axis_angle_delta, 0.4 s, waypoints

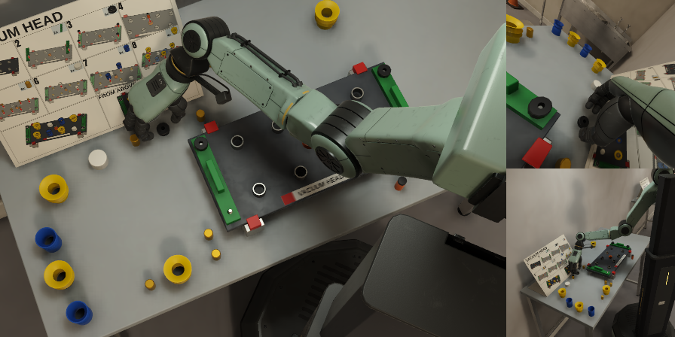R 151 564 881, 0 1 -100, -77 64 1, 44, tips 19 25 149, 31 88 150, 8 88 150, -13 49 80. Base. Camera -296 164 2245, 30 13 -94, 41 -91 1

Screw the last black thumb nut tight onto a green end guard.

position: 0.0 0.0 -2.0; rotation: 0.23 0.03 -0.97 0.2; gripper: 2.7; thumb: 0.1 0.9 0.0; index: 0.0 -0.9 0.1; middle: 0.0 -0.9 0.1; ring: 0.0 0.0 0.0
base: 0.0 0.0 0.0
